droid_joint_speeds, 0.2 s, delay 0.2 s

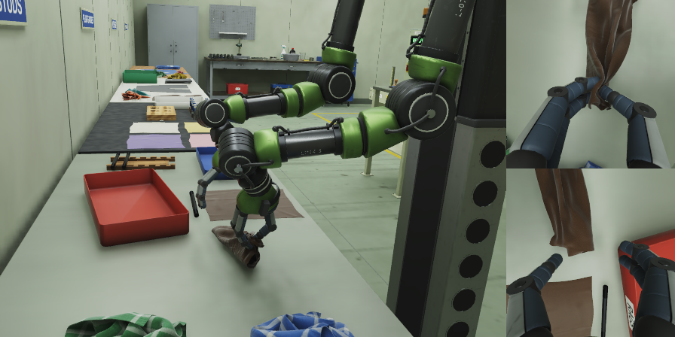R joints -9 3 81 11 -111 0, 448 -119 898, 20 22 -95, 97 8 22, 84, tips 0 -51 145, 12 50 147, -12 50 147. L joints -12 3 77 26 -108 17, 420 67 885, 14 -27 -95, -98 -18 -9, 0, tips 0 18 143, 12 5 144, -12 6 144. Torso joints 832. Base. Camera 609 937 1316, -21 -93 -29, -98 21 4

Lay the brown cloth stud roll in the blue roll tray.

[-0.12, 0.10, -0.20, 0.05, 0.01, 0.12, 0.33, 0.000, 0.000, 0.000, 0.000, 0.000, 0.000, 0.000, 0.000, 0.000, 0.08, 0.00, 0.00, 0.04, 0.01, -0.20, 1.00, 0.000, 0.000, 0.000, 0.000, 0.000, 0.000, 0.000, 0.000, 0.000, 0.000, 0.000, 0.000, 0.00]
